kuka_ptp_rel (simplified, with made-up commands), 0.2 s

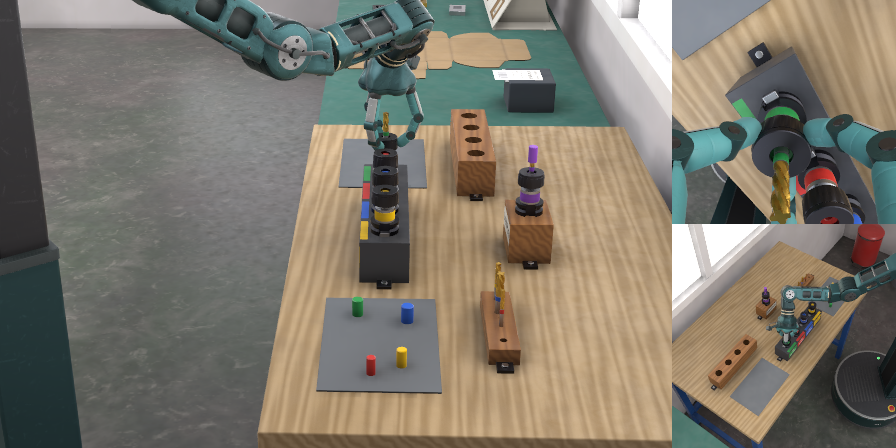R joints -2 47 50 39 -89 102, 627 85 139, 0 0 -100, -13 -99 0, 36, tips 0 -27 152, 21 12 151, -23 13 152. Torso joints 796. Base. Camera -518 -1400 849, 52 74 -42, 82 -57 -1

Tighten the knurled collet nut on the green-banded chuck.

PTP_REL {A1 0.03, A2 -0.30, A3 0.75, A4 0.01, A5 -0.33, A6 0.23}
GRIP(20.6)
